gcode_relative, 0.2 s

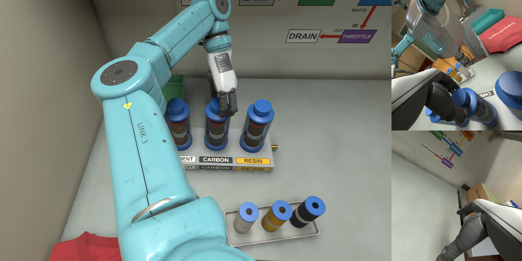R 461 -105 258, 0 0 -100, 100 0 0, 96, tips 15 -12 123, 21 106 124, 4 106 125. L 436 426 218, 0 -1 -100, 59 81 -1, 40, tips 15 -18 125, 21 -74 126, 5 -73 125. Base. Camera 71 256 671, 48 32 -82, 53 -85 -2

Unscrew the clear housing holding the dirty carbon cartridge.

T2 G91 G1 X-0.3 Y0.9 Z0.0 A0.6 B0.0 C12.9 S23.2
T2 M100 (thumb) 1.2 -15.7 -2.0
T2 M100 (index) -0.9 9.7 -1.1
T2 M100 (middle) 0.0 4.9 -0.2
